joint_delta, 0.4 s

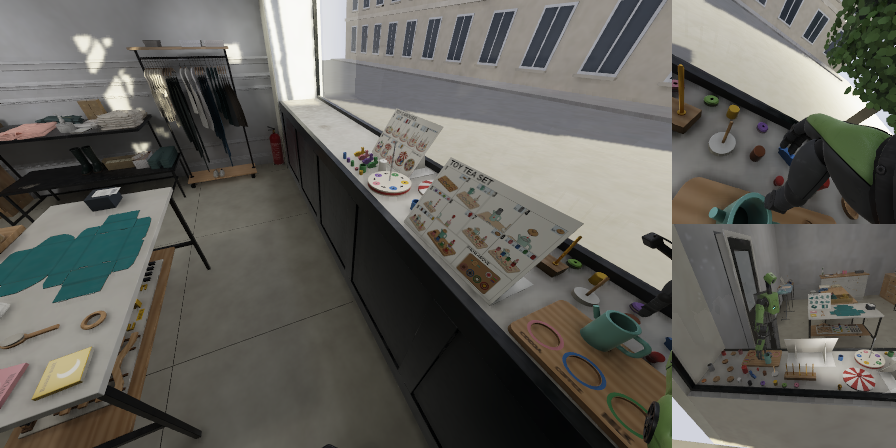R joints 53 36 62 -89 37, 614 -551 148, 0 0 -100, 48 -88 0, 68, tips 15 6 125, 24 88 126, 6 88 125, -10 40 66. Torso joints 749. Base. Camera 130 29 599, 73 26 -63, 34 -94 0

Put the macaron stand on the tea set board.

R498500503500502501t500500500i500500500m500500500r500500499 B535501515
